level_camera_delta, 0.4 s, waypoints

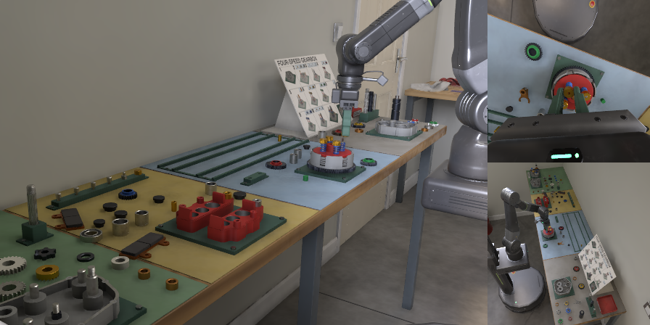R 292 315 1457, 0 100 1, -14 1 -99, 19. Base. Camera 1283, 1 27 96, 100 -3 0

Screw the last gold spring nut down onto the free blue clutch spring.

R494506500500500501481 B500500500
